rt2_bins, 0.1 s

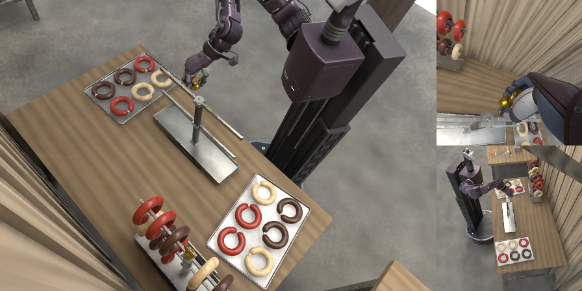R 451 -29 390, -1 10 -100, 100 5 -1, 18, tips 13 22 104, 20 52 105, 5 54 105, -9 36 47, -18 35 43. Base. Camera 650 608 1158, -23 -45 -86, -96 27 12

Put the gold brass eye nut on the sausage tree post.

0 126 127 124 128 127 130 246 128 128 128 128 128 128 128 128 128 128 128 128 128 128 128 128 128 128
